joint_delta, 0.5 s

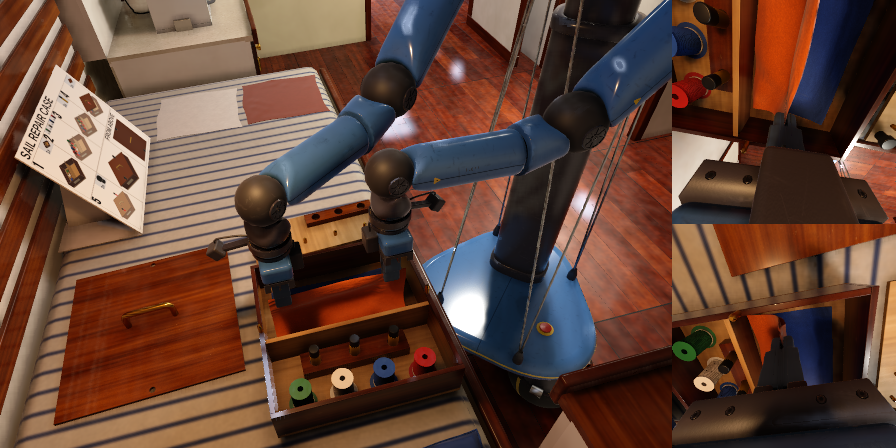R joints 7 42 49 1 -90 -144, 674 -279 824, 3 2 -100, -68 -73 -4, 2. L joints -40 39 56 -2 -95 -4, 528 -142 825, 2 4 -100, -68 -73 -4, 2. Torso joints 654. Base. Camera 1011 107 1484, -57 -43 -70, -55 83 -7

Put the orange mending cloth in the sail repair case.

R538446535524530461501 L455505429476564549499
